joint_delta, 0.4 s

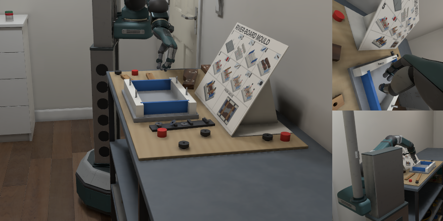R joints 78 61 49 28 -31, 221 -772 986, -27 -21 -94, 59 -81 1, 19, tips 15 30 125, 21 64 125, 4 64 125. Torso joints 655. Base. Camera 264 -2430 1405, -1 94 -34, 100 2 2

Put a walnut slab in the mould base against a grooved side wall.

R494485522480440501t500500500i501500500m500500500 B500500500
